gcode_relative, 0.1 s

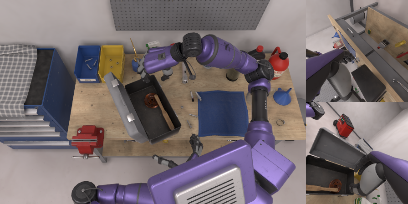R 719 -375 319, 14 -6 -99, 68 73 5, 60, tips 26 38 218, 37 125 220, 7 125 220, -22 126 213, -48 128 191. L 416 -218 90, 94 -22 -26, 28 93 23, 168, tips 26 43 201, 36 -207 201, 7 -207 202, -22 -208 195, -49 -203 164. Camera 188 151 1509, 33 -31 -89, -70 -71 -1

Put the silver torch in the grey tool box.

T1 G91 G1 X-0.4 Y-20.3 Z-13.5 A0.7 B-1.0 C-1.4 S55.8
T1 M100 (thumb) 0.0 -1.5 1.0
T1 M100 (index) 0.0 3.2 1.0
T1 M100 (middle) 0.0 1.1 1.0
